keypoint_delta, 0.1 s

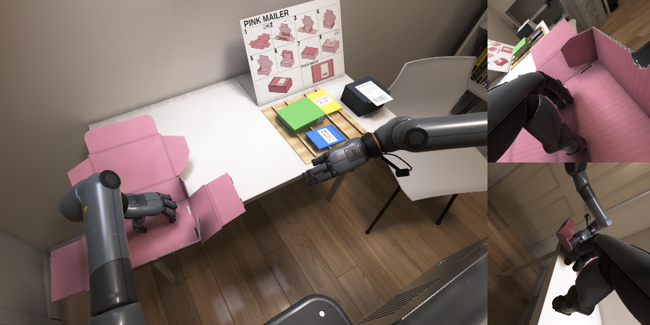R 200 612 400, -45 87 23, -82 -29 -50, 56, tips 16 10 124, 27 83 125, 6 83 125, -13 40 67. L -240 702 304, 0 100 1, -88 1 -47, 59, tips 17 -6 124, 27 -82 125, 6 -81 124, -16 -83 121. Base. Camera 1501, 0 81 59, 100 0 0

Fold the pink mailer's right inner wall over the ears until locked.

R500501501500500501500500501t500500500i500501500m500500500r500500500 L523507517516501508489500495t500493500i500502500m500499500r500499500 B500500500
